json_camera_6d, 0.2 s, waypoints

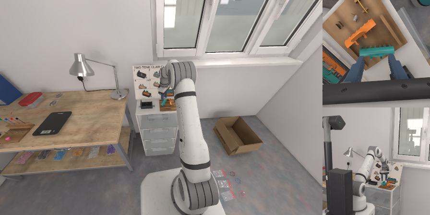R 24 -82 915, 0 72 70, -48 61 -63, 47. Camera 1551, 0 -71 -70
{"arm": {"position": [0.024, -0.082, 0.915], "rotation": [0.877, 0.333, -0.346, -0.480, 0.612, -0.628], "gripper": 0.047}}

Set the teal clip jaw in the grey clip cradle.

{"arm": {"position": [0.023, -0.064, 0.931], "rotation": [0.881, 0.337, -0.333, -0.474, 0.618, -0.628], "gripper": 0.047}}
